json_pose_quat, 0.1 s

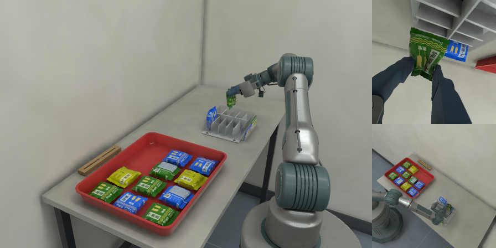R 531 -602 175, 82 17 -55, -16 98 6, 46. Base. Camera -74 763 770, 47 -75 -46, -84 -54 2
{"arm": {"position": [0.531, -0.602, 0.175], "rotation": [0.472, -0.057, 0.877, 0.066], "gripper": 0.046}, "base": [0.000, 0.000, 0.000]}

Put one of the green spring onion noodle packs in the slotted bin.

{"arm": {"position": [0.550, -0.600, 0.171], "rotation": [0.490, -0.069, 0.867, 0.063], "gripper": 0.045}}
